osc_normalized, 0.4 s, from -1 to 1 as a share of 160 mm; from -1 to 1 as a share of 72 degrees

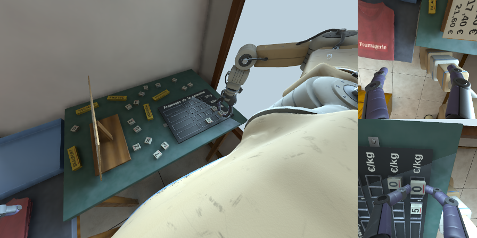R 245 -510 910, 0 0 -100, -98 19 0, 25, tips 0 -20 145, 0 22 146. L 286 291 1127, 0 0 -100, 0 -100 0, 126, tips 0 75 146, 0 -74 147. Base. Head -40 54. Camera 72 -49 1431, 45 -38 -81, -64 -77 0

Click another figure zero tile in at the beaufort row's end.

[0.006, 0.002, -0.094, 0.000, 0.000, -0.010, 0.84, 0.000, 0.000, 0.000, 0.000, 0.000, 0.000, 0.000, 0.000, 0.000, 0.000, 0.000, 0.000, -1.00, 0.000, 0.000, 0.000, 0.000, 0.000, 0.000, 0.000, 0.000, 0.000, 0.000, 0.000]
